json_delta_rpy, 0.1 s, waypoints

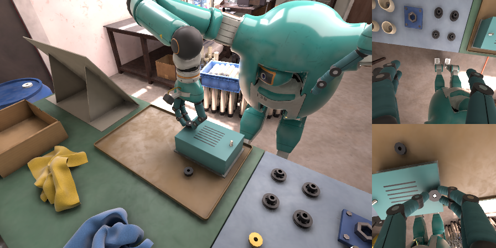R 471 -180 90, 0 -1 -100, -19 -98 1, 17, tips 0 -18 145, 12 15 146, -12 17 146. L 394 180 241, 0 0 -100, 0 -100 0, 126, tips 0 75 145, 12 -74 147, -12 -74 147. Base. Camera 873 73 477, -64 -43 -64, -52 85 -5

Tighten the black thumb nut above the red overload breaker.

{"right": {"position": {"x": 0.8, "y": -0.6, "z": 0.0}, "rotation": {"roll": 0.0, "pitch": 0.0, "yaw": 3.1}, "grip": 0.17, "thumb": {"thumb_x": 0.0, "thumb_y": -3.0, "thumb_z": 0.1}, "index": {"index_x": 0.0, "index_y": 2.9, "index_z": 0.0}, "middle": {"middle_x": 0.0, "middle_y": 3.1, "middle_z": 0.1}}, "left": {"position": {"x": 0.3, "y": -0.2, "z": -0.1}}, "base": {"forward": 0.1, "left": 0.3, "turn_left": 0.0}}
